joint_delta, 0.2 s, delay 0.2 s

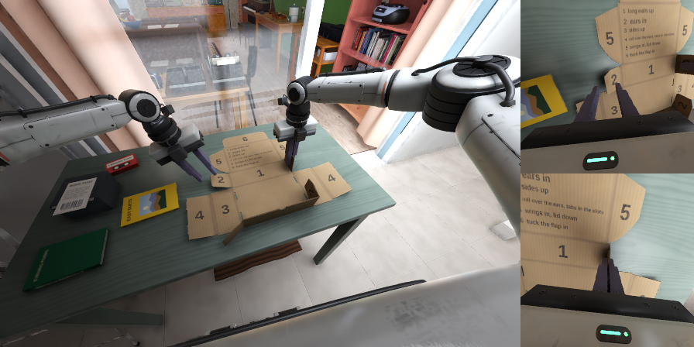R joints 97 27 -116 65 106 -73 28, 582 -222 838, 0 0 -100, 11 -99 0, 2. L joints 90 29 -98 79 102 -68 54, 546 78 871, 4 -31 -95, 11 -94 31, 40. Torso joints 330. Base. Head -12 49. Camera 147 -16 1296, 65 -14 -75, -21 -98 0

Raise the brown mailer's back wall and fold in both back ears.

R498500501497501499497498 L487490483490497524495500 B500500500 E499500
